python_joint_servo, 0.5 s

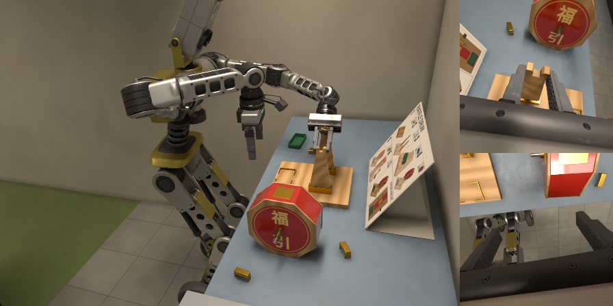R joints -13 115 26 114 -63 90 -148, 350 -350 302, 0 0 -100, 0 -100 0, 110. L joints 79 1 -83 49 -53 55 -65, 534 -165 194, -9 -83 -55, -99 10 1, 31. Torso joints 383. Base. Camera 546 -1263 808, -25 83 -49, 97 23 -11
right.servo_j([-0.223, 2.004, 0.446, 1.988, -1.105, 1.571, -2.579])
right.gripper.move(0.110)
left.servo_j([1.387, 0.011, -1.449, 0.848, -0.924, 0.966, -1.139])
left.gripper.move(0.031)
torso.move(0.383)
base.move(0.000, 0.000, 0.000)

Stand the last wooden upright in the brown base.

left.servo_j([1.394, 0.035, -1.447, 0.872, -0.923, 0.971, -1.131])
left.gripper.move(0.051)
